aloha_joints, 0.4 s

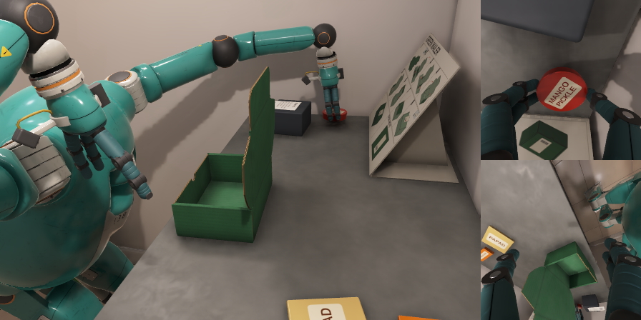R joints 145 119 -55 135 139 -105 -80, 273 -291 1055, 20 15 -97, -79 62 -7, 126, tips 0 -75 145, 12 74 146, -12 74 147. L joints 123 68 -86 48 102 -85 -91, 693 404 895, 16 -2 -99, 15 99 1, 68, tips 0 45 145, 12 -40 147, -12 -40 146. Torso joints 329. Base. Camera 516 -779 1321, -10 89 -44, 99 8 -7
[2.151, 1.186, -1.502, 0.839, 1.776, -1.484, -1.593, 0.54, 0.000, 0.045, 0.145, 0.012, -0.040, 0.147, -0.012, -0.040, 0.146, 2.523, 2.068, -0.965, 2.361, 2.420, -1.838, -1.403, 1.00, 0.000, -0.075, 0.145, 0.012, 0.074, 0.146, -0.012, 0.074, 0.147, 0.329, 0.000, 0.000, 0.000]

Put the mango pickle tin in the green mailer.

[2.322, 1.191, -1.512, 0.836, 1.774, -1.644, -1.561, 0.42, 0.000, 0.026, 0.143, 0.012, -0.025, 0.145, -0.012, -0.025, 0.144, 2.523, 2.070, -0.966, 2.364, 2.420, -1.836, -1.404, 1.00, 0.000, -0.076, 0.145, 0.012, 0.073, 0.147, -0.012, 0.074, 0.147, 0.330, 0.000, 0.000, 0.000]
